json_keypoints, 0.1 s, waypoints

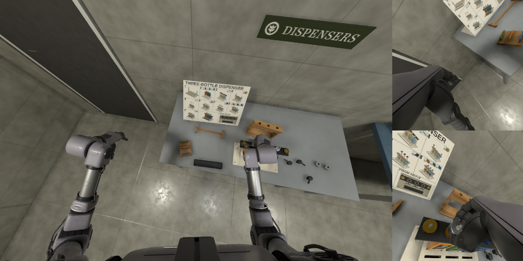R 409 -354 166, 0 -1 -100, 84 -55 1, 26, tips 14 28 124, 22 68 125, 5 69 125, -12 43 56, -28 40 50. L 394 404 240, -22 22 -95, -92 26 28, 96, tips 15 12 123, 26 -105 124, 5 -106 125, -16 -106 122, -40 -102 103. Base. Camera 216 -1 917, 36 -1 -93, -3 -100 0
{"right": {"points": [408.9, -352.4, 285.9, 390.2, -341.2, 165.7, 428.3, -366.2, 166.1], "thumb": [14.1, 27.9, 123.7], "index": [22.4, 68.3, 124.8], "middle": [5.0, 68.6, 124.9], "ring": [-11.8, 43.0, 55.8], "little": [-27.7, 40.1, 50.5]}, "left": {"points": [420.8, 377.7, 353.9, 340.5, 419.6, 256.1, 447.7, 389.3, 223.9], "thumb": [15.0, 12.0, 123.1], "index": [25.9, -105.4, 124.4], "middle": [5.0, -106.2, 125.3], "ring": [-16.1, -106.4, 121.7], "little": [-39.7, -102.0, 103.2]}, "base": [0.0, 0.0, 0.000]}

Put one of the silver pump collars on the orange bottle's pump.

{"right": {"points": [408.1, -353.0, 284.9, 395.7, -346.8, 164.7, 421.3, -363.3, 165.1], "thumb": [16.1, 39.9, 120.7], "index": [22.4, 62.3, 123.8], "middle": [5.0, 61.6, 122.9], "ring": [-11.7, 42.8, 55.7], "little": [-27.4, 39.6, 51.0]}, "left": {"points": [420.3, 377.4, 354.5, 340.7, 419.0, 256.0, 448.2, 388.8, 224.7]}, "base": [0.1, 0.3, 0.000]}
